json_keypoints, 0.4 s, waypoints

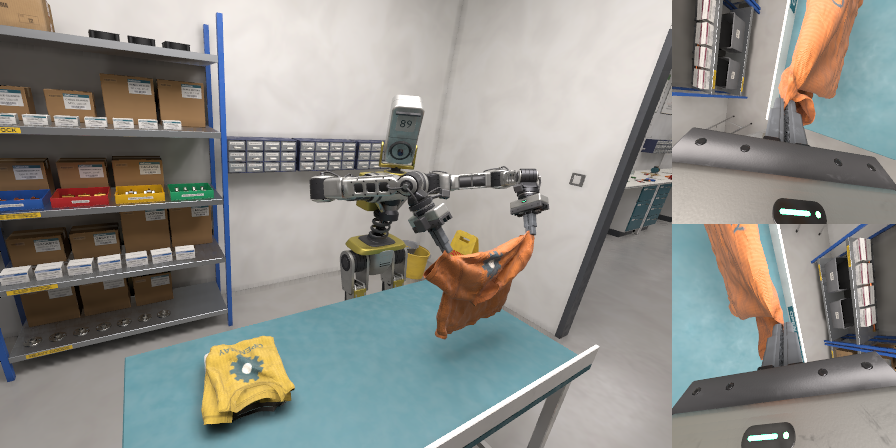R 579 -240 1201, 51 35 -78, 84 0 55, 2. L 579 169 1201, 51 -36 -78, -84 0 -55, 3. Base. Camera 1144 -948 1555, -80 49 -34, 49 87 8
{"right": {"points": [517.3, -282.8, 1294.8, 569.8, -240.3, 1194.9, 588.3, -240.4, 1207.1]}, "left": {"points": [517.8, 211.7, 1294.7, 569.3, 169.0, 1194.4, 588.9, 169.0, 1207.2]}, "base": [0.0, 0.0, 0.000]}

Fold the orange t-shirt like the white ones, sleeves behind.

{"right": {"points": [558.7, -282.1, 1283.3, 617.6, -241.5, 1186.5, 633.8, -241.5, 1198.4]}, "left": {"points": [558.7, 213.0, 1282.8, 617.4, 171.0, 1186.4, 633.5, 171.1, 1198.3]}, "base": [-0.2, 0.0, 0.000]}
